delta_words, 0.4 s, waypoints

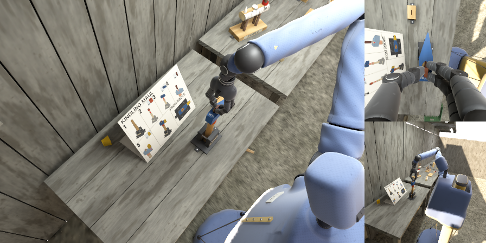R 207 957 593, 0 100 -1, 77 0 -64, 0, tips 0 -10 175, 15 12 177, -15 12 178. Base. Camera 1296, 5 88 47, 100 -6 0

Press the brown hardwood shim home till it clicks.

R down 4 near 1 tipaway 0t500537475i500471484m500468483 B500500500
